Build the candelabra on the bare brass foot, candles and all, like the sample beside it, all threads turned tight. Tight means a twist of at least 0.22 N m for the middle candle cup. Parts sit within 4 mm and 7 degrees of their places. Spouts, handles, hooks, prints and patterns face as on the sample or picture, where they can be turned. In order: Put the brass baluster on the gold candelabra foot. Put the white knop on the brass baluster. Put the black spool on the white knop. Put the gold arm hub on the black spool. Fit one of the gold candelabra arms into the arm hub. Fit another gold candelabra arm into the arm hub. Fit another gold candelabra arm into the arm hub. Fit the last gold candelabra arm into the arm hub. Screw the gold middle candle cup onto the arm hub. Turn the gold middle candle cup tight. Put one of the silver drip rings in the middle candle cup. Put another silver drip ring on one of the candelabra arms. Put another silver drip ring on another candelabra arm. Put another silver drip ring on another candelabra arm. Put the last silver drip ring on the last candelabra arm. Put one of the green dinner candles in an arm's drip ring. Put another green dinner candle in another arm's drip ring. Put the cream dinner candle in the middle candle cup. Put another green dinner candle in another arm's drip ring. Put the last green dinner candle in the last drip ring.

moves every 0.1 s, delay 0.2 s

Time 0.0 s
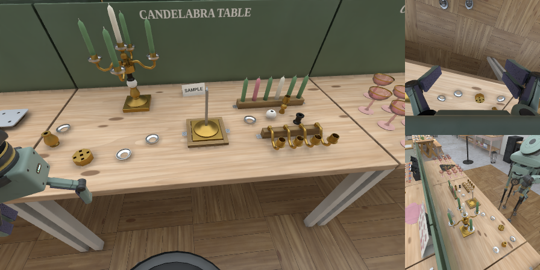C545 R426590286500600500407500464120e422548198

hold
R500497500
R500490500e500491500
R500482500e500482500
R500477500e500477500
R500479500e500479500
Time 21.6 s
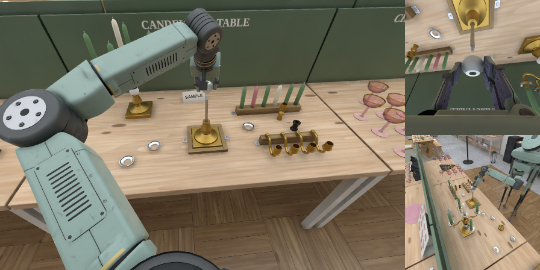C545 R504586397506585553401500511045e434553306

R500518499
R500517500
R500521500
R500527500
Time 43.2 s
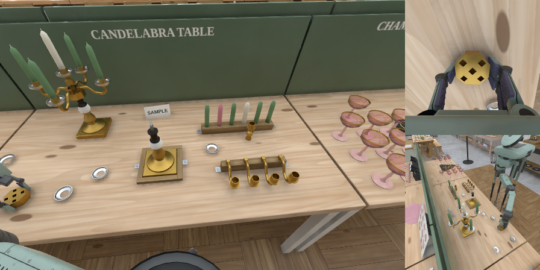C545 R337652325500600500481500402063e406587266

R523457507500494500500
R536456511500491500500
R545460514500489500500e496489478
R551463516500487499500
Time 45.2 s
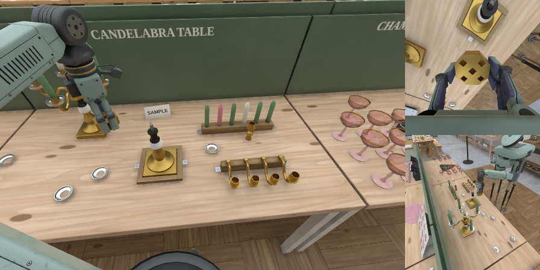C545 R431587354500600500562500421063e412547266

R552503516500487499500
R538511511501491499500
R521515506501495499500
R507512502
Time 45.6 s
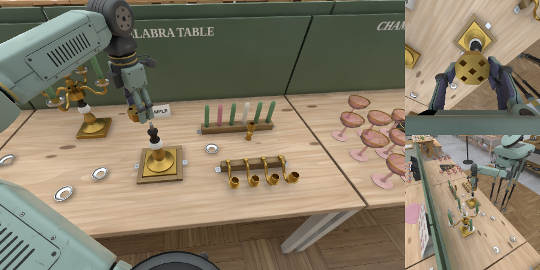C545 R454587361500600500576500435063e418543279

R501505501500499500500
hold
hold
hold
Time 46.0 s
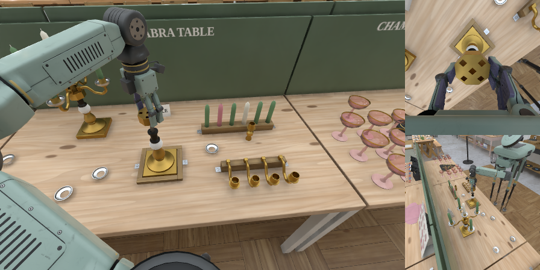C545 R457591362500600500578501437063e419545281

hold
hold
hold
R499498499
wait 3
R501504501500500499500
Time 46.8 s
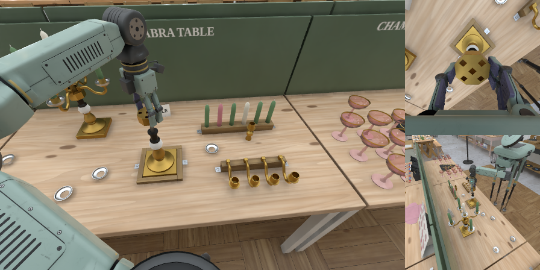C545 R457591362499600500578501437063e419545281

R501510502
R500514502
R500513501
R500512500
R500512499
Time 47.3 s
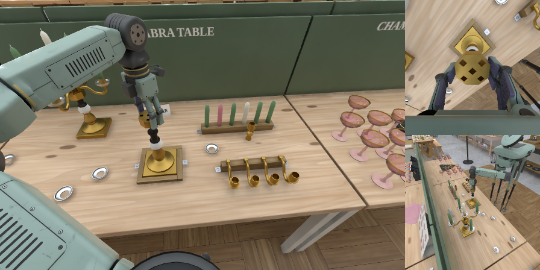C545 R457595362500600500578500437063e418547282

R500511499
R501512500
R501509500
R501508500
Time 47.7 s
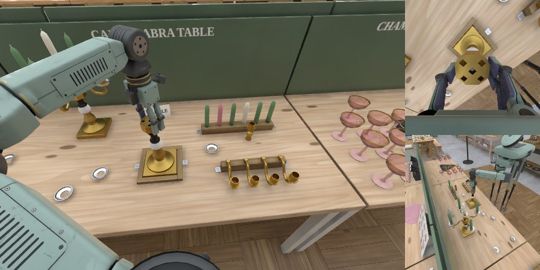C545 R457600362500600500578500437063e417549282

hold
hold
hold
R500500500500500500523
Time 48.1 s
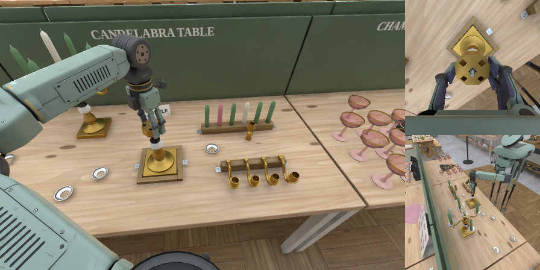C545 R457604363500600500578500437063e416551282

hold
hold
hold
hold
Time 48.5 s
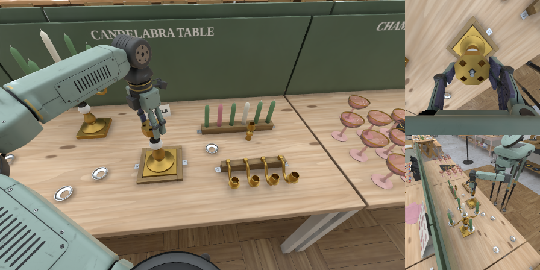C545 R457604363500600500578500437070e416551282

hold
R500496500
R500488500
R501479500
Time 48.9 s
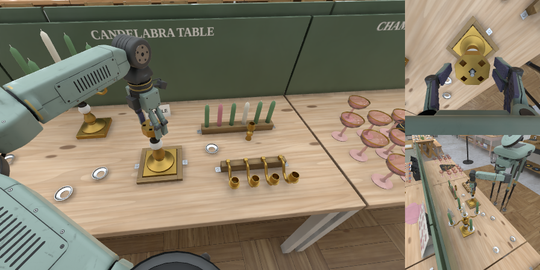C545 R457604363500600500578500437086e416551282

R502473499
R511474497500496499500
R526478494500490499500
R542488491500486500500e510489508
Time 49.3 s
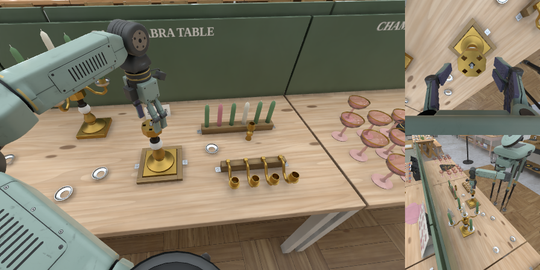C545 R458595362500600500578500438086e418547282

R552501489501484500500e508501515
R555514488501484499500e507506518
R554524488500484499500e507512522
R552530489500485499500e509516525
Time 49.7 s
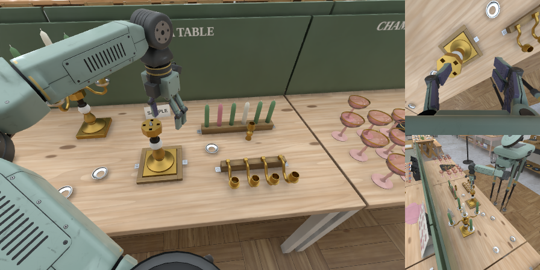C545 R475592358500600502589500455086e421544285

R550534489501486499500e511515525
R547536490501486499500e514509524
R546536490501486499500e517505524
R547538490501485499500e521505526
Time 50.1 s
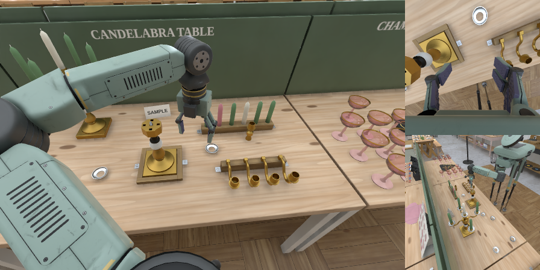C545 R497605354500600503597500474086e425549295

R545538490501484499500e523506527
R541539491501485499500
R535540493501487499500
R526536495500490499500
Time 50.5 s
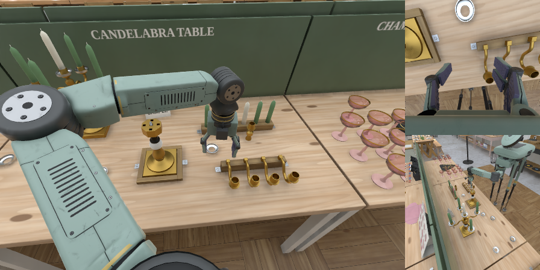C545 R516621350500600504600500496086e434551306

R515527497500494500500
R506516499
R501507499
hold
